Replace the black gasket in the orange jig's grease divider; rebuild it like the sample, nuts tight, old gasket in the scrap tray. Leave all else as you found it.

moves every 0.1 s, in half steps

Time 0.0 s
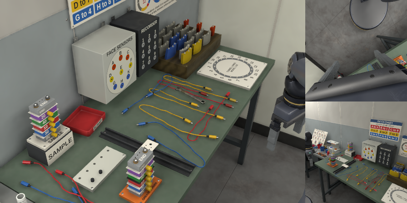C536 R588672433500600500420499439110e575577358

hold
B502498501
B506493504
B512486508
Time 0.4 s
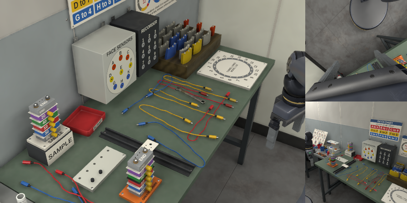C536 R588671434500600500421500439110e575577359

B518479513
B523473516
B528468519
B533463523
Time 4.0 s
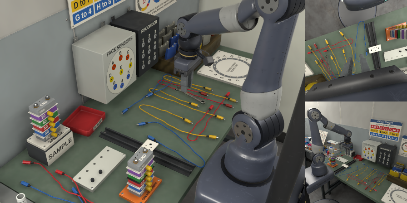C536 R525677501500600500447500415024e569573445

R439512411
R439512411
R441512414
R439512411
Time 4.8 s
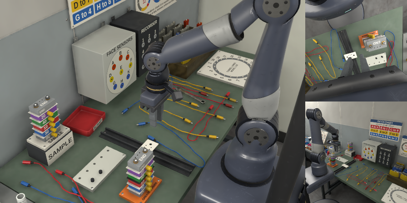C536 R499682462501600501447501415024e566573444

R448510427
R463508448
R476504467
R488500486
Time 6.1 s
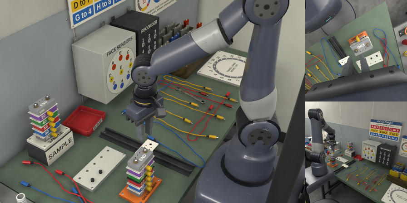C536 R492685451500600500432500427024e559574444

R502514500500576500500
R502516500500586500500
R502518500498590500500
R502516500500590502500
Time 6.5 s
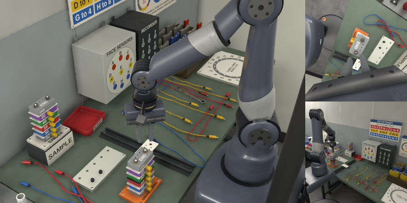C536 R492688451500600500402500481024e556575444

R500516502500590502500
R502516500500592500500
R502518500500592500500
R502516500500590502500
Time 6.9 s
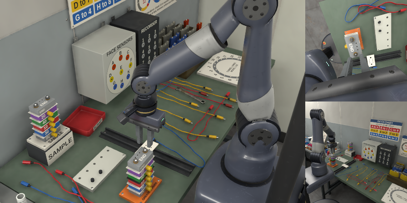C536 R492693451500600500416500554024e553575444

R502514500500582502500
R502512500498572502500
R500510500498552500500
R500506500500532500500
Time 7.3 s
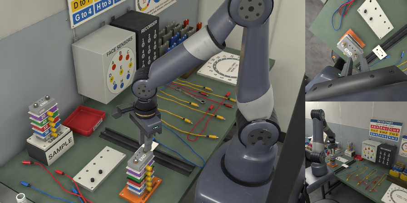C536 R492695451500600500450500587024e551576445

R500502500500514500500
R502498500500504500500
hold
hold
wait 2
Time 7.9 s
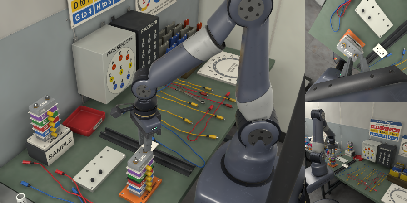C536 R492695451500600500454500589024e550576445

R502500502
hold
hold
R502498500
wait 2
R502508500
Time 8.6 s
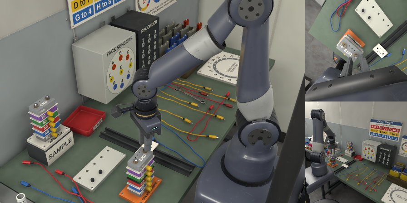C536 R492695451500600500453500589024e551576445

R500516498
R500520498
R502520500
R502514500
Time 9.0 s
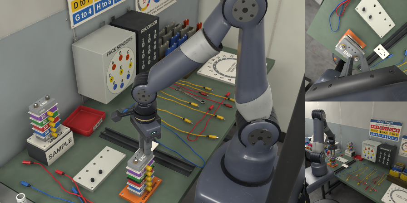C536 R492699450500600500453500589024e547577445

R502510500
hold
hold
R500500500
R500494500500498500476
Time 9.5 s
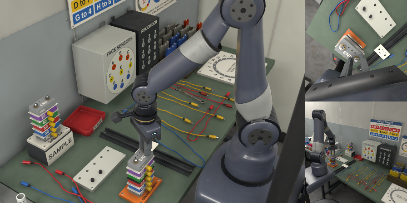C536 R492700450500600500453500589024e547577445

hold
R502496502
hold
hold
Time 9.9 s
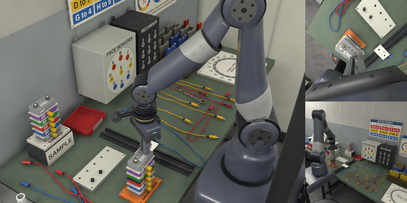C536 R492699450500600500453500588012e547577445

hold
R502498500500494500500
R502498500500456500500
R502498500502416500500
R502498500502398500500
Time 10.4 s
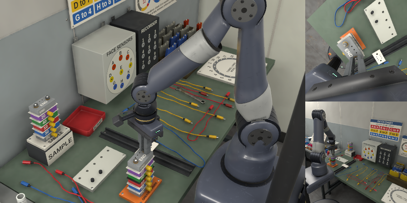C536 R492699450500600500428500569012e547576445

R502498500500396500500
R502498502500396500500
R502498502500396500500
R502498502500394500500
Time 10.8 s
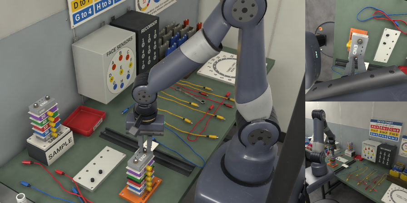C536 R492699450500600500400500497012e547576445

R502498502502398500500
R502498502502398500500
R502498502502394500500
R500498502502396500500
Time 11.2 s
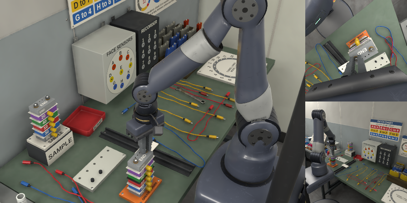C536 R492699450499600500432499427012e548576445

R500498500502396498500
R500498500502396498500
R500498500500396500500
R500498500500396500500
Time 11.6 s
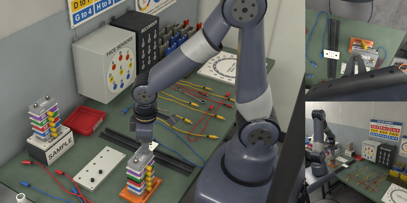C536 R492699450500600500503500400012e547576445

R500498500502396500500
R500498500502396500500
R500498500500402500500
R500498500500438500500
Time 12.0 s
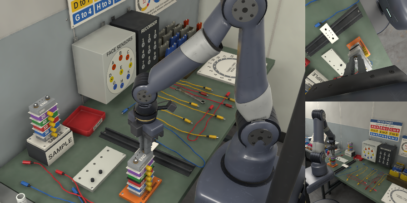C536 R492699451500600500572500430012e547576445

hold
hold
hold
R500498500500458500500
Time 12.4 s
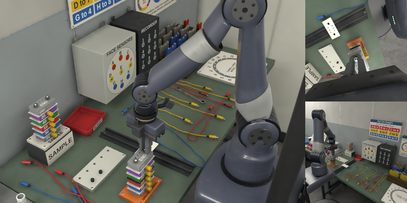C536 R492699451500600500578500437012e547576445

R500498500500414500500
R500498500500400500500
R500498498500396500500
R502498498502398500500
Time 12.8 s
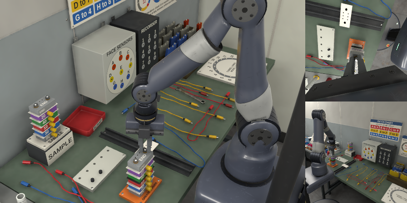C536 R492699451500600500600500503012e547576445

R502498498502400500500
R502498498500400500500
R502498498500398498500
R502498498500396498500
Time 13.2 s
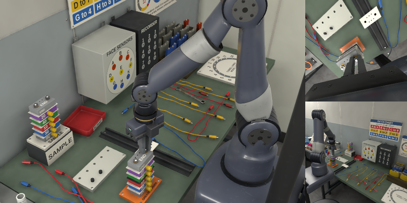C536 R492699451500600500570500572012e548576445

R502498500500404500510
R502498500500442500508
R502498500500478500500
R502500500
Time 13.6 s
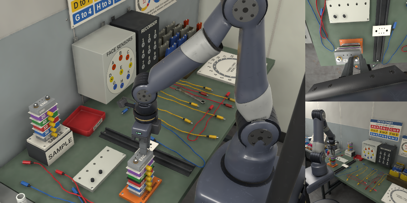C536 R492699450500600500530500595020e548576445

R502500500500508500500
R502500500500546500500
R502500500500586500500
R502500500498604500500
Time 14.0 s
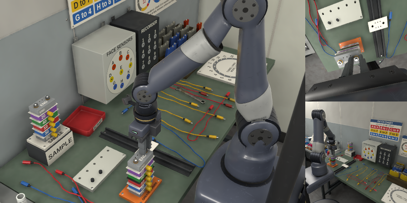C536 R492699450500600500552500586020e548576445

R502498500498604500500
R502498502500606500500
R500500502500606502500
R500500500500608502500
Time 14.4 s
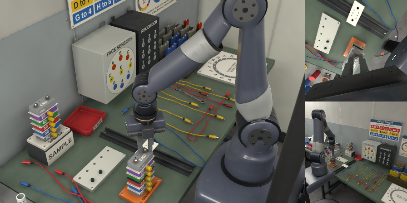C536 R492699450500600500597500523020e548576445

R502498500500606500500
R502498500498606500500
R502500500498608502500
R502500502500604500500
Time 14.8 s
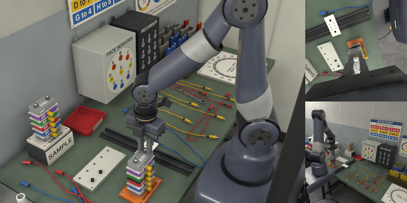C536 R492699450500600500584500445020e548576445

R500500502500606500500
R500500500500606500500
R502498500498608502500
R502498500498604502500
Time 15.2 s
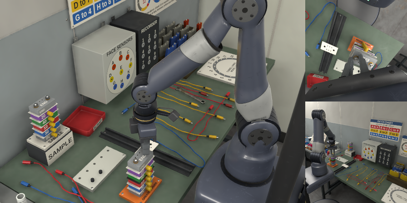C536 R492699450500600500509500400020e548576445

R502500500500606500500
R500500500500606500500
R502500502498608502500
R502498502498606502500
